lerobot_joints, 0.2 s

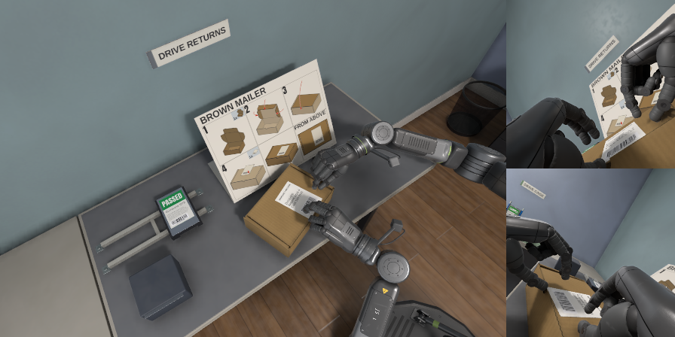R joints 66 38 -46 82 115 -48 -46, 612 -86 908, 16 63 -76, 38 67 64, 2, tips 15 35 124, 15 61 125, 6 43 74, -10 40 66, -22 39 60. L joints 51 13 -60 114 -39 -78 63, 576 2 912, 82 1 -57, -57 -1 -82, 25, tips 15 -27 124, 23 -66 125, 6 -67 125, -10 -40 66, -21 -39 59. Torso joints 179. Base. Camera 435 330 1644, 41 -39 -82, -77 -64 -8
{"right_j1.pos": 66.4, "right_j2.pos": 37.9, "right_j3.pos": -45.8, "right_j4.pos": 82.0, "right_j5.pos": 115.4, "right_j6.pos": -48.2, "right_j7.pos": -46.0, "right_grip.pos": 2, "right_thumb_x.pos": 15.4, "right_thumb_y.pos": 35.0, "right_thumb_z.pos": 123.6, "right_index_x.pos": 15.5, "right_index_y.pos": 61.0, "right_index_z.pos": 125.4, "right_middle_x.pos": 6.2, "right_middle_y.pos": 43.4, "right_middle_z.pos": 74.2, "right_ring_x.pos": -9.7, "right_ring_y.pos": 40.0, "right_ring_z.pos": 66.0, "right_little_x.pos": -21.7, "right_little_y.pos": 39.2, "right_little_z.pos": 59.6, "left_j1.pos": 50.7, "left_j2.pos": 13.0, "left_j3.pos": -60.4, "left_j4.pos": 113.7, "left_j5.pos": -38.9, "left_j6.pos": -78.2, "left_j7.pos": 62.6, "left_grip.pos": 26, "left_thumb_x.pos": 14.7, "left_thumb_y.pos": -26.9, "left_thumb_z.pos": 124.4, "left_index_x.pos": 23.4, "left_index_y.pos": -66.4, "left_index_z.pos": 125.4, "left_middle_x.pos": 6.4, "left_middle_y.pos": -66.8, "left_middle_z.pos": 125.4, "left_ring_x.pos": -9.8, "left_ring_y.pos": -40.1, "left_ring_z.pos": 65.9, "left_little_x.pos": -21.4, "left_little_y.pos": -39.1, "left_little_z.pos": 59.3, "t1.pos": 179.2, "forward.pos": 0.0, "left.pos": 0.0, "turn_left.pos": 0.0}

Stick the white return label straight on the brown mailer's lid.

{"right_j1.pos": 66.3, "right_j2.pos": 37.8, "right_j3.pos": -45.9, "right_j4.pos": 81.9, "right_j5.pos": 115.3, "right_j6.pos": -48.1, "right_j7.pos": -46.1, "right_grip.pos": 7, "right_thumb_x.pos": 14.4, "right_thumb_y.pos": 30.1, "right_thumb_z.pos": 124.6, "right_index_x.pos": 15.7, "right_index_y.pos": 61.6, "right_index_z.pos": 125.6, "right_middle_x.pos": 6.1, "right_middle_y.pos": 43.3, "right_middle_z.pos": 74.1, "right_ring_x.pos": -10.5, "right_ring_y.pos": 40.0, "right_ring_z.pos": 65.8, "right_little_x.pos": -21.2, "right_little_y.pos": 39.2, "right_little_z.pos": 60.4, "left_j1.pos": 51.0, "left_j2.pos": 12.9, "left_j3.pos": -60.1, "left_j4.pos": 113.1, "left_j5.pos": -38.6, "left_j6.pos": -77.7, "left_j7.pos": 62.7, "left_grip.pos": 26, "left_thumb_x.pos": 14.3, "left_thumb_y.pos": -27.0, "left_thumb_z.pos": 124.2, "left_index_x.pos": 23.4, "left_index_y.pos": -66.4, "left_index_z.pos": 125.4, "left_middle_x.pos": 6.4, "left_middle_y.pos": -67.3, "left_middle_z.pos": 124.8, "left_ring_x.pos": -9.9, "left_ring_y.pos": -40.0, "left_ring_z.pos": 65.9, "left_little_x.pos": -21.2, "left_little_y.pos": -39.2, "left_little_z.pos": 59.3, "t1.pos": 179.1, "forward.pos": 0.2, "left.pos": 0.0, "turn_left.pos": 0.0}
